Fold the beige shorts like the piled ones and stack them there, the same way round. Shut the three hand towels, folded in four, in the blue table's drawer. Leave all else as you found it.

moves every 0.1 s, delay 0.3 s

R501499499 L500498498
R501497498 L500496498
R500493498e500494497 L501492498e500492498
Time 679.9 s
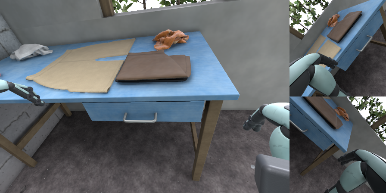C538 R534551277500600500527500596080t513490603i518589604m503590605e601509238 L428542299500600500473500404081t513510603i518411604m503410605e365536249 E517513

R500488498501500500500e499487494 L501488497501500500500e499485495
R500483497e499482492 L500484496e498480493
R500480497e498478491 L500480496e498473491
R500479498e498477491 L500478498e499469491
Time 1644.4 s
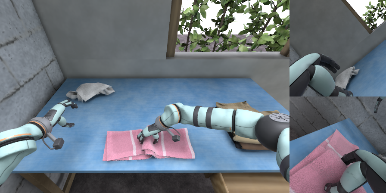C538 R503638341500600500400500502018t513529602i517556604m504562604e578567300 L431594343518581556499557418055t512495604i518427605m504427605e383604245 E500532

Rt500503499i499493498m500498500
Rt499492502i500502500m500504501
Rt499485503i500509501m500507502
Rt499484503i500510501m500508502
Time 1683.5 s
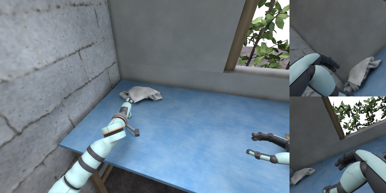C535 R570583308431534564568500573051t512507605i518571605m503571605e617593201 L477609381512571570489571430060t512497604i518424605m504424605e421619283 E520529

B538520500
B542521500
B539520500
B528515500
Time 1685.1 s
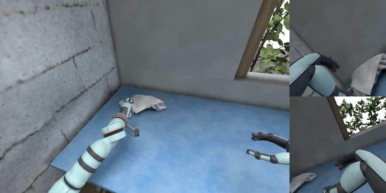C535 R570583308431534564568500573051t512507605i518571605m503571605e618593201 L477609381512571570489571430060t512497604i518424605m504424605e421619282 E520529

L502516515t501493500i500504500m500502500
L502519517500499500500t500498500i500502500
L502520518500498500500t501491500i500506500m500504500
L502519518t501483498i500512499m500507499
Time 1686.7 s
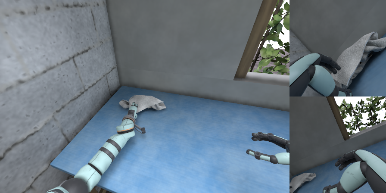C535 R570583308431534564568500573051t512507605i518571605m503571605e617593201 L480635405508571570492571430049t513491604i518430605m504430605e438615293 E520529

L500498508e507494509
L500499507e506494508
L500499508e507493508
L500499507e507493508
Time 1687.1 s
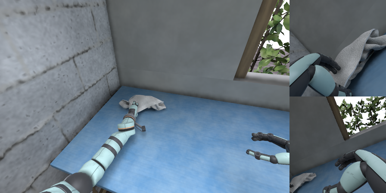C535 R570583308431534564568500573051t512507605i518571605m503571605e617593201 L481635409508571570492571430048t513491604i518430605m504430605e441613297 E520529

L500498507e506493508
L500498507
L500499505
L499499502
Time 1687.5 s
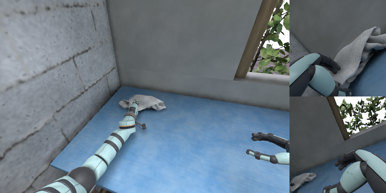C535 R570583308431534564568500573051t512507605i518571605m503571605e617593201 L481636413508571570492571430048t513491604i518430605m504430605e444610300 E520529

L499498500t500502500
hold
hold
Lt500502500
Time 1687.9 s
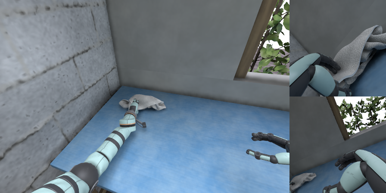C535 R570583308431534564568500573051t512507605i518571605m503571605e617593201 L481636414508571570492570429048t513491604i518430605m504430605e445609301 E520529

Lt500498500i500503500m500503500
Lt500495500m500501500
Lt501481497i500512499m500506499
L499497499t503466491i499522496m500511498
Lt503465488i499524494m500514497
L499496499t499508502i500498501m500501501
L499496499t499507503i501499501m500499501
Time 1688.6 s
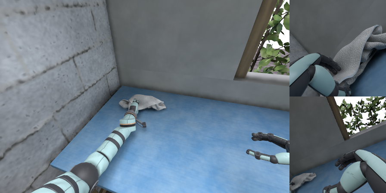C535 R570583308431534564568500573051t512507605i518571605m503571605e617593201 L481636414508571570492570430033t513481604i518437605m504434604e445609301 E520529

L499496499t500492498i500510498m500503500
L499496499t503471485i500522491m500511496
L499495499t504468482i499523490m500513496
Lt504472483i498521490m500511497
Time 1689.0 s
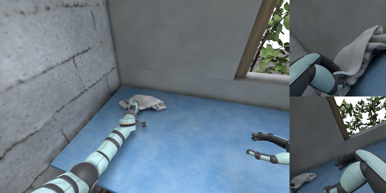C535 R570583308431534564568500573051t512507605i518571605m503571605e617593201 L481635414508571570492571430017t513472603i517445604m504440604e445609301 E520529

L500497498i495520490
Lt504472482i497522489m500510497
L499497499t504471481i498524488m501510496
Lt505470481m501511496
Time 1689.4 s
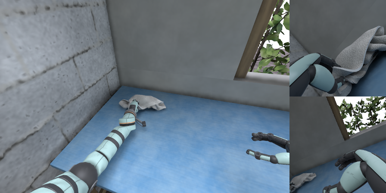C535 R570583308431534564568500573051t512507605i518571605m503571605e617593201 L481634414508571570492571430002t514464601i519451604m503447603e444609301 E520529

Li498525487
Lt505469480m500511496
Lt505468479i498526486
Lm500512495
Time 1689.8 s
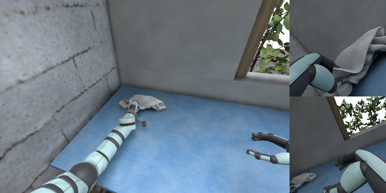C535 R570583308431534564568500573051t512507605i518571605m503571605e617593201 L481634414508571570492571430001t514464602i518451605m504449604e444609301 E520529

Li498527486
hold
Lt505467478i498527485
Li498527485
Lm500512494
L499497499
L500495499t505466477
L500491500501501500500
L500488501
L501486502501501500500i498528484
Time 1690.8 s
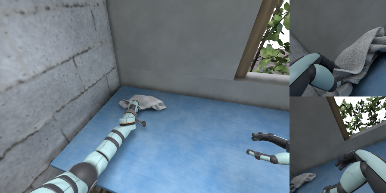C535 R570583308431534564568500573051t512507605i518571605m503571605e617593201 L481633414508571570492571430001t514464602i518452605m504450604e444609301 E520529

L501485502501502500500
L501484501
L502483501500502500500
L501483502501502500500
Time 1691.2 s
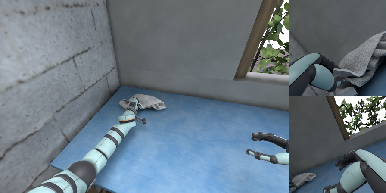C535 R570583308431534564568500573051t512507605i518571605m503571605e617593201 L482628416509570571490571431001t514464602i518451605m504450604e442607303 E520529

L501482502501502499500
L502481501501502499500
L502480501502502500500
L502479502503503499500
